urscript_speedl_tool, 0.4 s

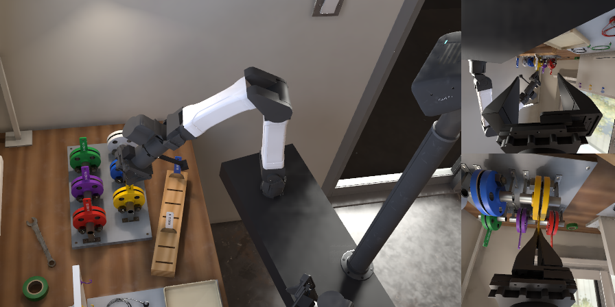R -119 1233 873, -62 78 -13, 21 0 -98, 2. L 280 1233 543, -68 43 59, -58 18 -79, 75. Camera 1384, 10 77 63, 99 -13 0

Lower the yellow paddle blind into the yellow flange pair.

speedl(in_tool([0.006, -0.001, 0.019, 0.00, -0.03, 0.00]), a=5) # right
rq_move(255) # right
speedl(in_tool([0.000, 0.000, 0.000, 0.00, 0.00, 0.00]), a=5) # left
rq_move(0) # left
